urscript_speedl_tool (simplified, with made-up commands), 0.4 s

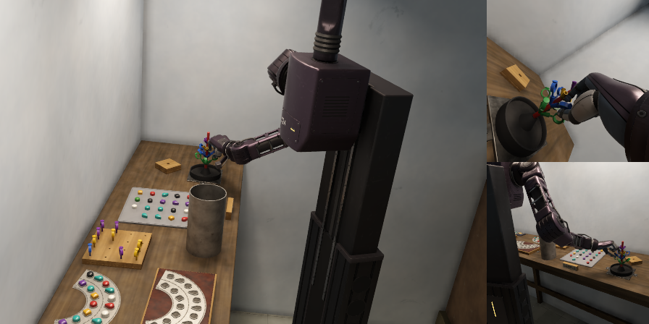R -34 783 1823, -20 75 63, -56 -62 55, 8, tips 13 26 104, 13 56 105, 6 36 61, -9 35 53, -19 34 47. Base. Camera 1740, 4 41 91, 100 -10 0

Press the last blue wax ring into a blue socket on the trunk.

speedl(in_tool([-0.003, -0.001, -0.018, 0.00, 0.00, 0.00]), a=5)
rq_move(237)
set_thumb([0.000, 0.000, 0.000])
set_index([0.000, -0.005, -0.001])
set_middle([-0.002, 0.001, 0.003])
set_ring([0.000, -0.003, 0.004])
set_little([0.001, 0.000, 0.005])
set_base([0.000, 0.000, 0.000])
